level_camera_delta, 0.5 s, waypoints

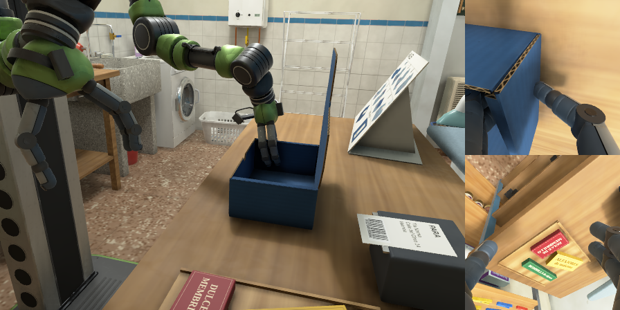R -182 172 413, 32 95 -8, 70 -17 69, 100, tips 0 -59 146, 12 58 147, -12 58 146. L 112 316 780, 21 94 -27, 29 21 93, 4, tips 0 -2 144, 12 -23 145, -12 -23 145. Base. Camera 1206, 1 37 93, 100 -3 0

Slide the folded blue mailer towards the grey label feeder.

R438495418492456526501t500501500i500499500m500499500 L500501500500499501501t500502500i500498500m500498500 B500500500
